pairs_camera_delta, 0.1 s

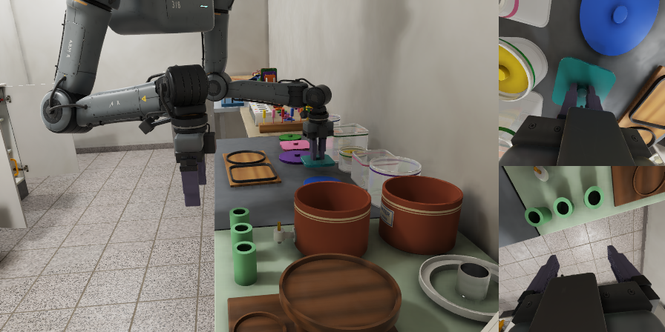R -108 46 773, 4 94 34, 0 34 -94, 94. L 238 -36 1337, 4 94 34, -97 12 -21, 20. Base. Camera 488, -4 -94 -34

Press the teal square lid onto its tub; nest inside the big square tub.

R: position x=+0 y=+0 z=+0 | L: position x=+7 y=-47 z=-9 rotation rx=+0.1 ry=+0.3 rz=+0.2 grip=-6 | base forward=+0 left=+0 turn_left=+0.0
